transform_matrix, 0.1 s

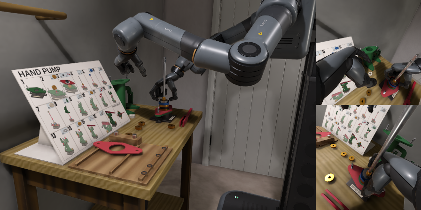R 482 150 71, -14 29 -95, 94 33 -4, 27, tips 17 16 108, 27 76 109, 6 44 70, -13 41 62. L 544 283 210, -19 -61 -77, -96 29 0, 37, tips 16 -10 123, 27 -82 125, 6 -44 75, -13 -40 67. Base. Camera 98 1086 326, 39 -88 -26, -91 -41 1
right matrix: -0.296 0.945 -0.141 0.482 0.901 0.325 0.287 0.150 0.317 -0.042 -0.948 0.071; gripper: 0.027; thumb: 0.017 0.016 0.108; index: 0.027 0.076 0.109; middle: 0.006 0.044 0.070; ring: -0.013 0.041 0.062
left matrix: -0.227 -0.956 -0.187 0.544 -0.732 0.294 -0.614 0.283 0.642 -0.003 -0.767 0.210; gripper: 0.037; thumb: 0.016 -0.010 0.123; index: 0.027 -0.082 0.125; middle: 0.006 -0.044 0.075; ring: -0.013 -0.040 0.067
base: 0.000 0.000 0.000

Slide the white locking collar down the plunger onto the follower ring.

right gripper: 0.029; thumb: 0.017 0.015 0.108; index: 0.026 0.078 0.109; middle: 0.006 0.044 0.074; ring: -0.013 0.041 0.066
left thumb: 0.017 -0.010 0.123
